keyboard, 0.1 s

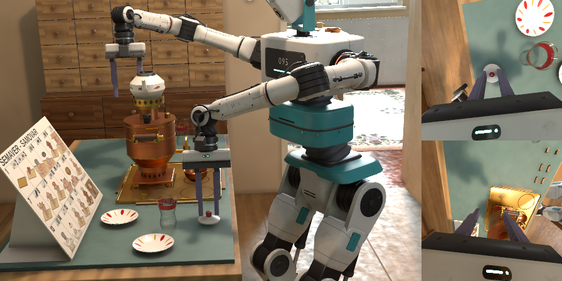R -295 389 1947, 0 99 -14, 100 0 0, 71. L -32 629 1480, 0 98 -21, -100 0 0, 31. Base. Camera 675, -1 28 96, 100 4 0

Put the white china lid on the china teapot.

-
